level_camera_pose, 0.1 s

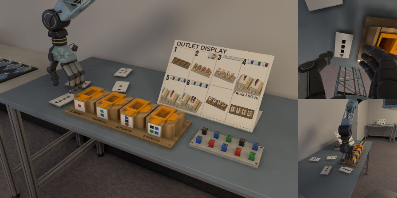R -362 483 1082, 0 100 -1, 89 0 -46, 86, tips 0 -55 176, 30 54 178, 0 54 178, -30 53 178. Camera 577, 1 46 89, 100 -1 0
R410621520500600499589500454086t500500500i500500500m500500500r500500500

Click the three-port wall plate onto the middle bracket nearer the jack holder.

R406627522500600500584500446086
